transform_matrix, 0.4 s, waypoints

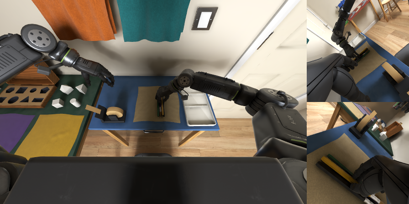R 444 -49 829, 0 0 -100, 1 100 0, 6, tips 12 30 104, 20 48 105, 5 49 105, -8 36 47, -18 35 43. L 420 230 1001, 0 0 -100, 0 100 0, 81, tips 13 10 103, 18 -89 104, 3 -90 105, -11 -90 102, -24 -88 86. Base. Head 0 58. Camera 122 1 1336, 53 0 -85, 0 -100 0
right matrix: -1.000 0.012 0.000 0.444 0.012 1.000 -0.001 -0.049 0.000 -0.001 -1.000 0.829; gripper: 0.006; thumb: 0.012 0.030 0.104; index: 0.020 0.048 0.105; middle: 0.005 0.049 0.105; ring: -0.008 0.036 0.047; little: -0.018 0.035 0.043
left matrix: -1.000 0.003 -0.003 0.420 0.003 1.000 0.000 0.230 0.003 0.000 -1.000 1.001; gripper: 0.081; thumb: 0.013 0.010 0.103; index: 0.018 -0.089 0.104; middle: 0.003 -0.090 0.105; ring: -0.011 -0.090 0.102; little: -0.024 -0.088 0.086
base: 0.000 0.000 0.000
head: 0.002 1.013

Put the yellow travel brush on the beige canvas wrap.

right matrix: -1.000 0.013 0.000 0.444 0.013 1.000 0.000 -0.049 0.000 0.000 -1.000 0.825; gripper: 0.000; thumb: 0.014 0.041 0.101; index: 0.019 0.044 0.103; middle: 0.005 0.045 0.103; ring: -0.008 0.035 0.047
left matrix: -1.000 0.003 -0.003 0.420 0.003 1.000 0.001 0.230 0.003 0.001 -1.000 1.001
